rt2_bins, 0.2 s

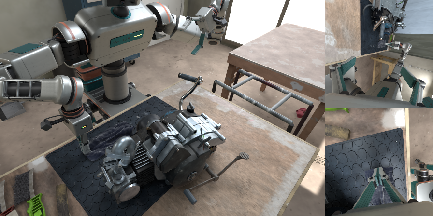R 544 -465 29, 0 0 -100, -100 -3 0, 1. L 500 126 259, 4 -86 -52, -11 -52 85, 144. Camera 1092 -624 654, -54 55 -64, 69 72 3

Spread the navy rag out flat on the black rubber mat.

0 128 116 128 129 128 128 255 128 128 128 128 128 128 0
